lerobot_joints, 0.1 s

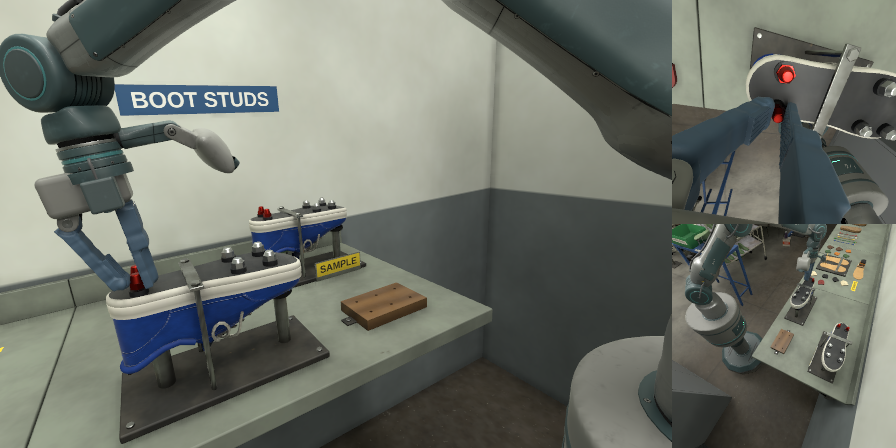R joints -34 42 68 -5 75 -130, 577 344 191, -4 -13 -99, -25 -96 14, 13. Torso joints 135. Camera 88 420 353, 74 -63 -25, -66 -75 -7
{"j1.pos": -34.2, "j2.pos": 42.4, "j3.pos": 68.0, "j4.pos": -5.4, "j5.pos": 75.5, "j6.pos": -129.6, "grip.pos": 15, "t1.pos": 134.6}

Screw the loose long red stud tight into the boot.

{"j1.pos": -33.2, "j2.pos": 43.5, "j3.pos": 66.1, "j4.pos": -1.9, "j5.pos": 78.1, "j6.pos": -103.2, "grip.pos": 11, "t1.pos": 134.5}
